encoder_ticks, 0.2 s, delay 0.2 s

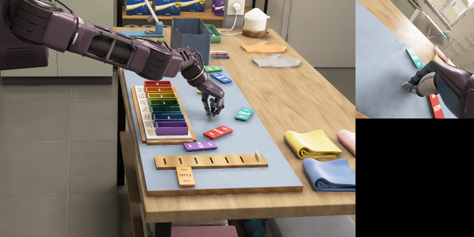R joints 67 6 -89 56 34 -67 82, 630 0 47, 0 0 -100, 95 -30 0, 0, tips 12 31 105, 20 42 106, 5 45 106, -8 34 52, -17 33 47. Torso joints 742. Base. Camera -170 -1494 773, 38 83 -41, 92 -40 5
2814,2113,1039,2685,2430,1283,2977,0,12,31,105,20,42,106,5,45,106,-8,34,52,-17,33,47,742,0,0,2048

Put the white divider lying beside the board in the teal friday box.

2819,2119,1042,2700,2433,1271,2977,0,14,40,102,20,40,105,4,40,104,-8,35,50,-17,34,46,742,0,0,2048
